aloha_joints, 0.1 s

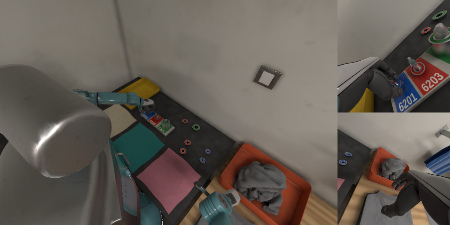R joints 101 43 -119 120 -140 64 -84, 470 -170 177, 0 0 -100, 100 0 0, 60, tips 15 9 124, 21 84 125, 4 84 125. L joints -29 57 11 104 27 -43 47, 356 523 43, 3 1 -100, -91 -42 -4, 24, tips 14 -24 124, 21 -63 125, 4 -63 126. Torso joints 377. Base. Camera 205 -214 903, 24 60 -76, 93 -36 1
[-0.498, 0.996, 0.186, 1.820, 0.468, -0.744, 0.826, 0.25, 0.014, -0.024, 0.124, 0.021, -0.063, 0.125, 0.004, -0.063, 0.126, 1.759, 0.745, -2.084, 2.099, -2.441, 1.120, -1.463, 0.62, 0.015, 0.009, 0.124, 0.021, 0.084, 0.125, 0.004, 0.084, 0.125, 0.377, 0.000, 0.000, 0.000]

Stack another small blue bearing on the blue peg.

[-0.498, 0.996, 0.186, 1.819, 0.468, -0.744, 0.826, 0.27, 0.014, -0.023, 0.124, 0.021, -0.064, 0.125, 0.004, -0.064, 0.126, 1.759, 0.745, -2.084, 2.100, -2.441, 1.120, -1.463, 0.62, 0.015, 0.009, 0.124, 0.021, 0.084, 0.125, 0.004, 0.084, 0.125, 0.377, 0.000, 0.000, 0.000]
